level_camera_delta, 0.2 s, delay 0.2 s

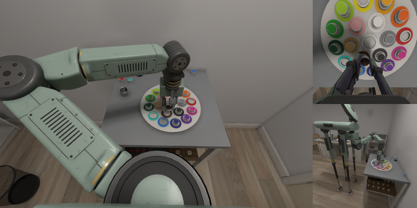R 55 461 337, 0 100 1, 100 0 -1, 24. Base. Head 1 53. Camera 1325, 0 80 60, 100 0 0

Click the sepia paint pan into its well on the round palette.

R494507493499500500476 B500500500 E499500
